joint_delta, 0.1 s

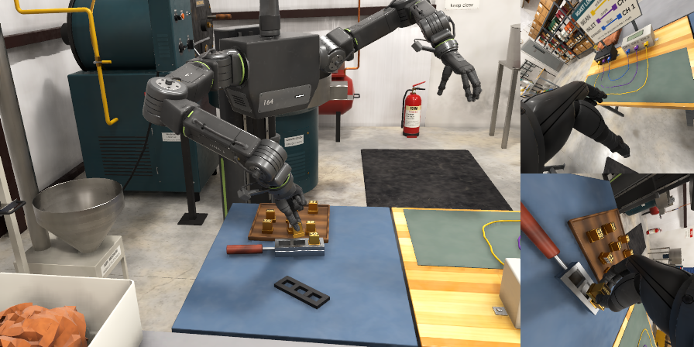R joints 87 55 -108 84 126 -66 -139, 511 -251 70, 40 22 -89, -80 57 -22, 13, tips 13 25 104, 20 51 105, 6 51 105, -8 35 48, -18 35 43. L joints -26 117 32 117 85 -55 49, 502 306 289, 0 0 -100, -100 0 0, 81, tips 13 10 103, 18 -89 104, 3 -89 105, -11 -90 102, -24 -88 86. Torso joints 712. Base. Camera 1324 -850 598, -79 49 -37, 54 84 -4

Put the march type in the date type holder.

R493494498494496505497487t501514496i499493498m499493497r500500500l500499501 B500500500
